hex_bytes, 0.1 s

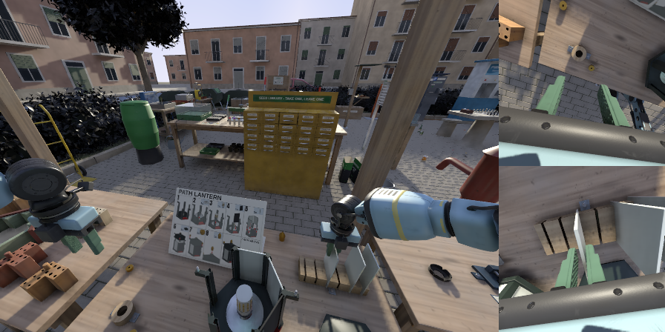R 302 562 389, 1 100 0, 98 -1 -21, 14. L -415 382 278, 0 100 1, 100 0 -8, 50. Base. Camera 1432, 0 47 88, 100 0 0

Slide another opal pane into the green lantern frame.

800800800800800800FF78008008008008008008AC800800800
